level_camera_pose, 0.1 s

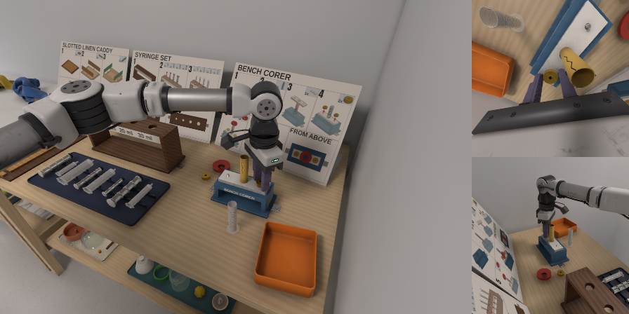R 60 444 486, 1 100 0, -39 0 92, 33. Base. Camera 529, -1 60 80, 100 1 0
R515611371501600500461500592033 B500500500

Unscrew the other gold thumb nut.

R515611371501600500461500592018
